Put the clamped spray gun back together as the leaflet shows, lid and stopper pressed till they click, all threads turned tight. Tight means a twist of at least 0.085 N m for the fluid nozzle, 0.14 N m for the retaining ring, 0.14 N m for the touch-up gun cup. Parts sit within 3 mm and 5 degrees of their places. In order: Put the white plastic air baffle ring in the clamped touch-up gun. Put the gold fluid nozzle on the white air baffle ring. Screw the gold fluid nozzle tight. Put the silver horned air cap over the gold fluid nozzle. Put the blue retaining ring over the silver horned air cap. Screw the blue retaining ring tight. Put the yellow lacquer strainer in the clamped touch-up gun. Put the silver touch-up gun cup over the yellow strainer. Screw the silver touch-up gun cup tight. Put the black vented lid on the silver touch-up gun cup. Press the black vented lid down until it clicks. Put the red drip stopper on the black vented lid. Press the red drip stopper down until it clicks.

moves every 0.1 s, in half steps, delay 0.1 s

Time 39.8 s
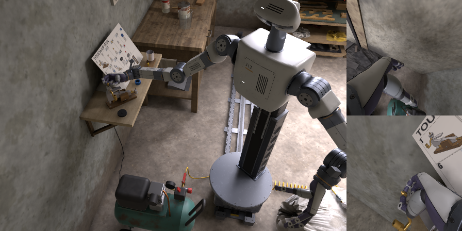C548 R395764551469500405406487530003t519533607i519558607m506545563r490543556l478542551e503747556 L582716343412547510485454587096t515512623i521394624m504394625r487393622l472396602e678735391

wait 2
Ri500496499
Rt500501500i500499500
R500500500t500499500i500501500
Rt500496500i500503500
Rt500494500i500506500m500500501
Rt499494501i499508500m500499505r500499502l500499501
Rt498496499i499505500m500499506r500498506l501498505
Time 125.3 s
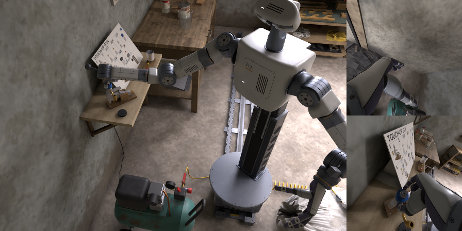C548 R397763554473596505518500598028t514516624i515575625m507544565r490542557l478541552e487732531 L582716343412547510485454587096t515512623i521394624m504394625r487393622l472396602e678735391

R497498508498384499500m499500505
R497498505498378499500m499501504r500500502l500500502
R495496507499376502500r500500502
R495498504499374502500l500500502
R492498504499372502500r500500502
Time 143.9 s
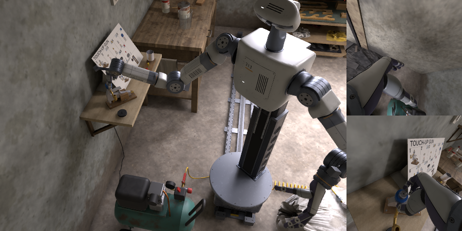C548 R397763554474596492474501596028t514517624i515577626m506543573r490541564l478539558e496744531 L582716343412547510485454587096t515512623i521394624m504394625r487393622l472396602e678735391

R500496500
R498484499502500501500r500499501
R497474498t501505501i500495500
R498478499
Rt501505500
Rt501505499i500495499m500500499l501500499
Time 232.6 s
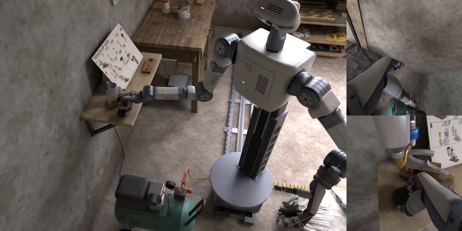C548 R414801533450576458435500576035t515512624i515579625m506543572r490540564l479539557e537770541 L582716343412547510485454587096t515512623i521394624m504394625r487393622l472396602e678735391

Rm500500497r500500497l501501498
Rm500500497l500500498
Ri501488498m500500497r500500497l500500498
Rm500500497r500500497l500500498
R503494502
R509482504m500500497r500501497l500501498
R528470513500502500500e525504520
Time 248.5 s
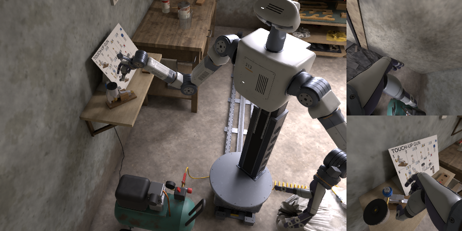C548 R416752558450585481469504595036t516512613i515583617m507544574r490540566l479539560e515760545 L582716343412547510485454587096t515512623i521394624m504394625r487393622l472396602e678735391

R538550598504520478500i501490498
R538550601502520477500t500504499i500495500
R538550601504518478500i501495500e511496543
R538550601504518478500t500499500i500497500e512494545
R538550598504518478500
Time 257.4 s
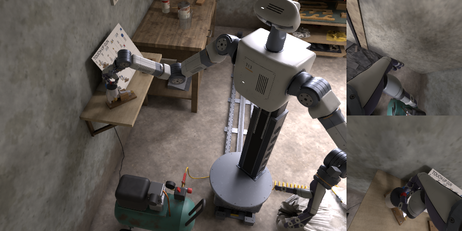C548 R407748538495600502410495544003t518533607i518556609m507545563r490543556l478542551e498744550 L583716343412547510485454587096t515512623i521394624m504394625r487393622l472396602e678735391

hold
hold
hold
hold
hold
R498502499t500514492i504482487
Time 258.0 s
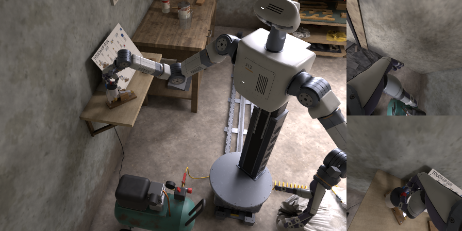C548 R407748538496600502410496544003t518533607i518556609m507545563r490543556l478542551e498744549 L582716343412547510485454587096t515512623i521394624m504394625r487393622l472396602e678735391

R498506499
R500510500
R500512500
R498500499
R498500499
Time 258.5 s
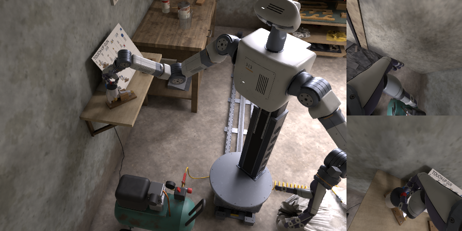C548 R407748538495600502410495544003t517533607i519556609m507545563r490543556l478542551e498744549 L583716343412547510485454587096t515512623i521394624m504394625r487393622l472396602e678735391

hold
hold
hold
hold
R500496500
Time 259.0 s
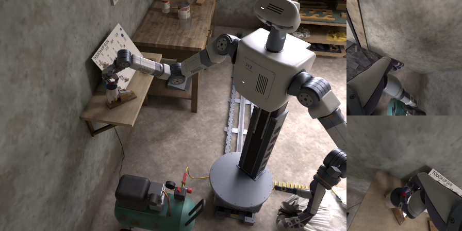C548 R407748538496600502410496544003t517533607i519556609m507545563r490543556l478542551e498744549 L583716343412547510485454587096t515512623i521394624m504394625r487393622l472396602e678735391

R497492500
R497492500500498500500
hold
hold
hold
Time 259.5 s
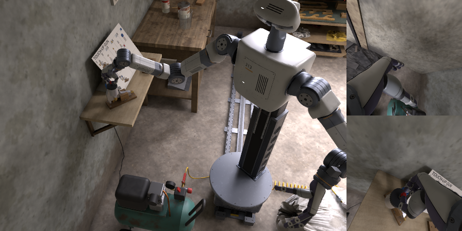C548 R406747538496600502410496543003t517533607i519556609m507545563r490543556l478542551e497744549 L582716343412547510485454587096t515512623i521394624m504394625r487393622l472396602e678735391

R502502501
R503506500
R503508500
R503510500
R500510500
R500512500
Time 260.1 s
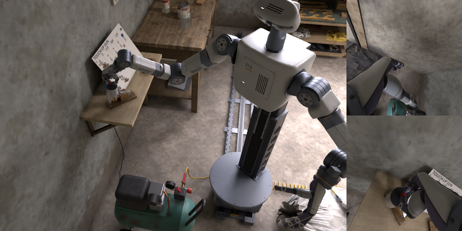C548 R407749538496600502410495543003t517533607i519556609m507545563r490543556l478542551e498744550 L582716343412547510485454587096t515512623i521394624m504394625r487393622l472396602e678735391

R499510502
hold
R499500502
hold
hold
hold
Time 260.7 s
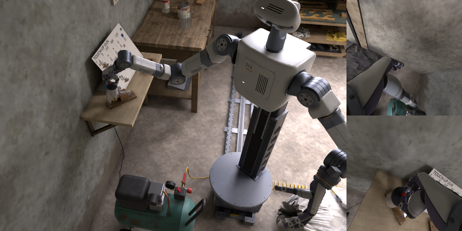C548 R407750538496600502410496543003t517533607i519556609m507545563r490543556l478542551e499745549 L582716343412547510485454587096t515512623i521394624m504394625r487393622l472396602e678735391

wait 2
Rt500507497i502490494
Rt500501500i500499500
R500500500t500498500i500502500
Rt500495500i499504500
Rt500491500i499511498m500499503r500499502l500499501
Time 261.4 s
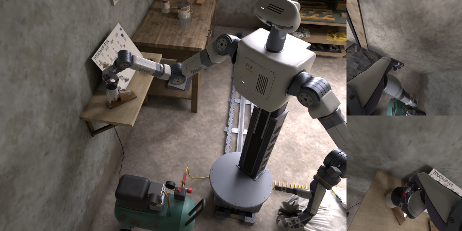C548 R407749538496600502410496543004t517532607i519557610m507545563r490543556l478542551e499745549 L583716343412547510485454587096t515512623i521394624m504394625r487393622l472396602e678735391

Rt500491500m500499507r500497503l500500503
Rt500498499i499506499m500498507r500498506l500499503
Rt500503499m499499507r500499504l501498506
Ri500499500m499500505r500500503
Ri500499500r500500502l500500503
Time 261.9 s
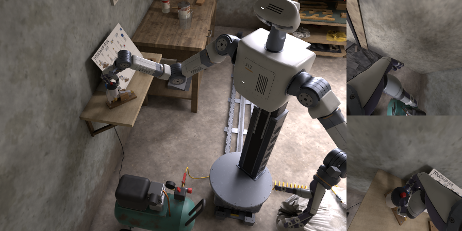C548 R407749538496600502410496543015t517525607i517567608m507543570r490540561l478541555e499745549 L582716343412547510485454587096t515512623i521394624m504394625r487393622l472396602e678735391

Rr500500502l500500502
Rr500500502
Rr500500502
R500498500m500500501r500500502
R506488499502500501500r500500502l501499501
R510480500502500504500t500505500i500495500
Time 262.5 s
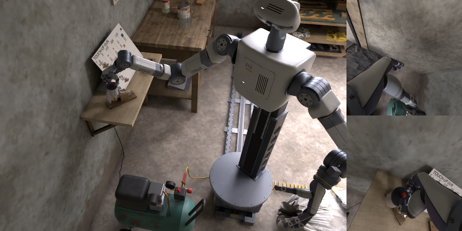C548 R407749538496600502410496543012t517528606i517567608m506543574r490540565l478540559e499745549 L582716343412547510485454587096t515512623i521394624m504394625r487393622l472396602e678735391

R508482499
Ri501495500
Ri501495500
Ri501495500
Rt500501500i500495500
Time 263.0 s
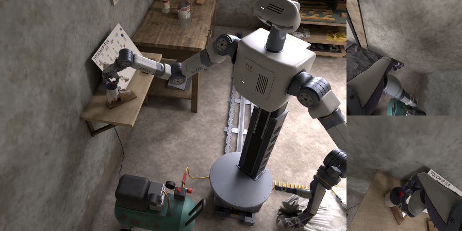C548 R408747538494600503410494543004t517533606i518560608m506543574r490540566l479539560e499745550 L582716343412547510485454587096t515512623i521394624m504394625r487393622l472396602e678735391

Rt500502500i500495500
Rt500503500i500495500
Rt501504500i501494499
hold
Rt500503500
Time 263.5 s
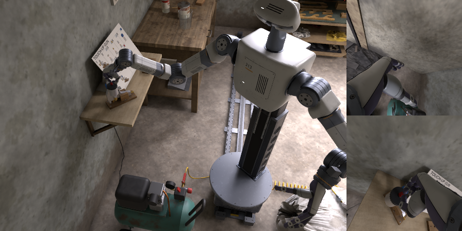C548 R408747538494600503410494543000t517536606i519553608m506543574r490540566l479539560e499745550 L582716343412547510485454587096t515512623i521394624m504394625r487393622l472396602e678735391

Rt500503500
R502502501i500499500
R500508500t500504500
R500514500500500503500t500500499
R500518500t501504498i501496498m500500499r500500499l500501499
R500524500500500503500t501504497i501495497m500500497r500500497l500500498
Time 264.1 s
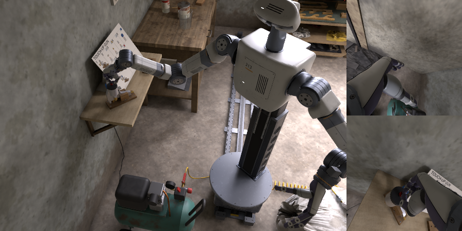C548 R408747538494600503410493543000t517540607i519552608m506543574r490540566l479539560e499745550 L582716343412547510485454587096t515512623i521394624m504394625r487393622l472396602e678735391

R498528499499500502500t501509495i501491495l500500497
R497534500t502513493i502488493m500500497r500500497l501500497
R497540500m500500497r500500497
R496544499501500498500m500500497r500500497l501501497
R494546501m500500497r500500497
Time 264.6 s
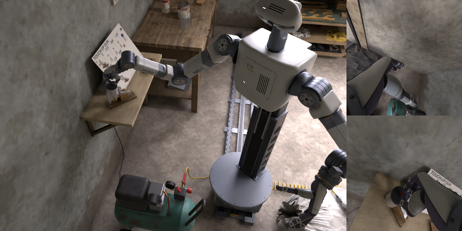C548 R408748538489599502410490543000t517540604i520550605m506543570r490540562l479539556e501747550 L584716343412546510486454587096t515512623i521394624m504394625r487393622l472396602e678735391

Rm500500497r500500497l500500498
Rm500500497r500501497l500500498
Rm500500497l500500498
Rm500500497l500501498
R496534502t502511495i502490495m500500499l500500499
R496518502501500491500t501504499i500498499m500500502r500499502l500500503
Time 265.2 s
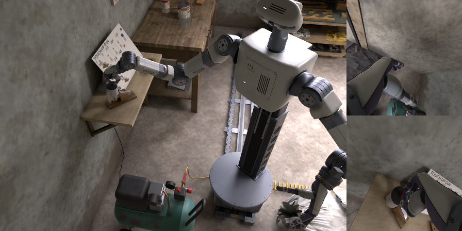C548 R408749538488599502411488543000t517540604i520550605m506544565r490541557l479540552e502748550 L584717343412546510486454587096t515512623i521394624m504394625r487393622l472396602e678735391

R499496502501500488500t501495502i499508502m500500508r500499506l500499504
R499474502t500492503i498511503m500500506l500499507
R510452503500500497500t500486502i498515502
R529442501494500508500t498480503i497522502m500500502r500500502
R552442500488498516500t496479508i497521507m500500502r500500502
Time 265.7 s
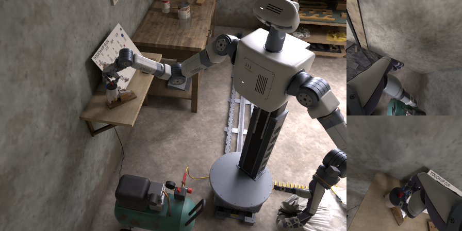C548 R408745538493600502410492543004t518533606i518561608m506543571r490540563l478539558e499745550 L582716343412547510485454587096t515512623i521394624m504394625r487393622l472396602e678735391

R572442500481494526500t498482508i498517508m500500503
R579440503478494531500t497490506i499509506r500500502
R582442502477494533500
R570450501480496525500
R554462500484496518500t501499500
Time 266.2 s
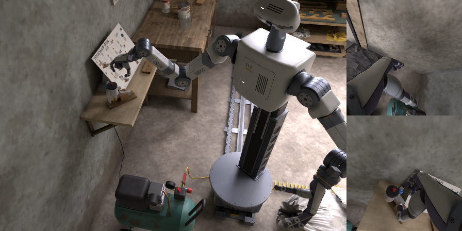C548 R423730538472595487412480542039t514510615i515584616m506543574r491540566l478539559e508753552 L582716343412547510485454587096t515512623i521394624m504394625r487393622l472396602e678735391

R533478499491498513500
hold
hold
hold
hold
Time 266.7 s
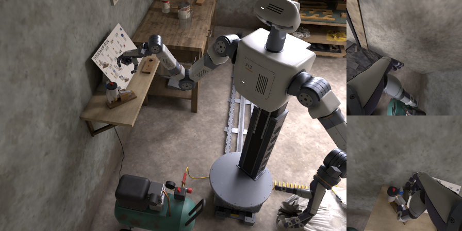C548 R431724537463591480413474542040t515509615i515585616m506543574r491540566l478539559e513757551 L582716343412547510485454587096t515512623i521394624m504394625r487393622l472396602e678735391

hold
hold
R500500500
hold
hold
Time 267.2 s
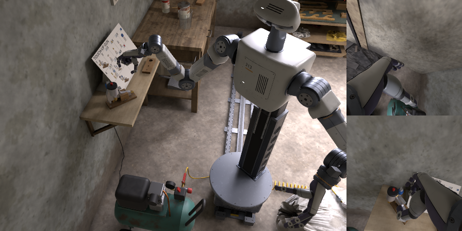C548 R431724537463591480413474542040t515509615i515585616m506543574r491540566l478539559e513757551 L582716343412547510485454587096t515512623i521394624m504394625r487393622l472396602e678735391

hold
hold
